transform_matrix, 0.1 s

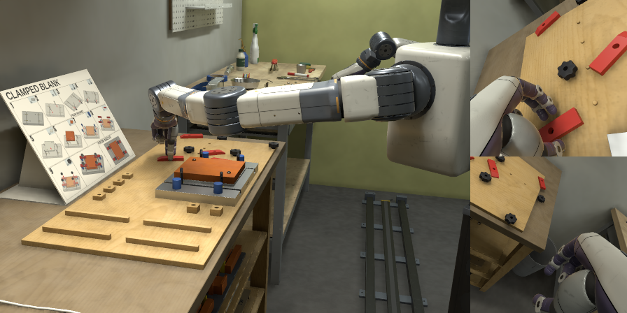R 505 -248 161, 4 3 -100, 91 41 5, 17, tips 15 25 124, 15 69 125, 6 43 74, -10 41 66, -22 39 59. L 744 259 33, 1 -1 -100, -80 60 -2, 33, tips 14 -23 125, 24 -71 125, 6 -71 125, -10 -40 66, -21 -39 60. Base. Camera -495 1221 494, 68 -68 -29, -70 -71 3
right matrix: -0.410 0.911 0.039 0.505 0.912 0.409 0.031 -0.248 0.012 0.048 -0.999 0.161; gripper: 0.017; thumb: 0.015 0.025 0.124; index: 0.015 0.069 0.125; middle: 0.006 0.043 0.074; ring: -0.010 0.041 0.066; little: -0.022 0.039 0.059
left matrix: -0.604 -0.797 0.011 0.744 -0.797 0.604 -0.014 0.259 0.004 -0.017 -1.000 0.033; gripper: 0.033; thumb: 0.014 -0.023 0.125; index: 0.024 -0.071 0.125; middle: 0.006 -0.071 0.125; ring: -0.010 -0.040 0.066; little: -0.021 -0.039 0.060
base: 0.000 0.000 0.000

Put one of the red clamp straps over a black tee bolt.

right matrix: -0.410 0.911 0.039 0.505 0.912 0.409 0.030 -0.248 0.011 0.048 -0.999 0.162; index: 0.015 0.068 0.125; middle: 0.006 0.044 0.074; ring: -0.010 0.041 0.065; little: -0.021 0.039 0.058
left matrix: -0.604 -0.797 0.013 0.744 -0.797 0.604 -0.013 0.259 0.003 -0.019 -1.000 0.026; gripper: 0.027; thumb: 0.015 -0.030 0.124; index: 0.024 -0.069 0.125; middle: 0.006 -0.068 0.124; little: -0.021 -0.039 0.059
